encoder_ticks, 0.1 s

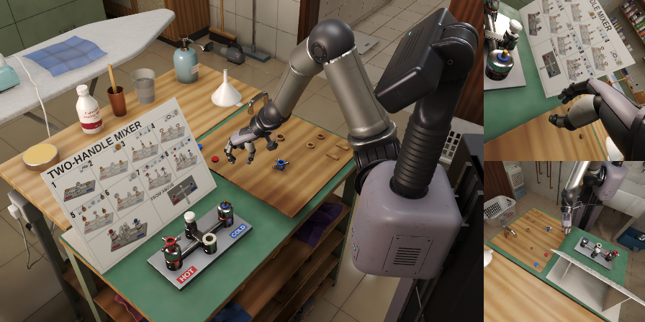R joints 156 11 -38 130 -70 26 45, 397 -338 132, 0 1 -100, 100 -10 0, 31, tips 12 18 104, 20 61 105, 6 61 106, -8 34 55. Torso joints 749. Base. Camera 302 625 1000, 7 -74 -67, -100 -9 -1
3825,2170,1621,3531,1246,2348,2563,31,12,18,104,20,61,105,6,61,106,-8,34,55,749,0,0,2048

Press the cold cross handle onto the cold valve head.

3814,2210,1481,3542,1209,2428,2526,31,13,17,104,20,60,105,6,61,106,-8,34,55,749,0,0,2048
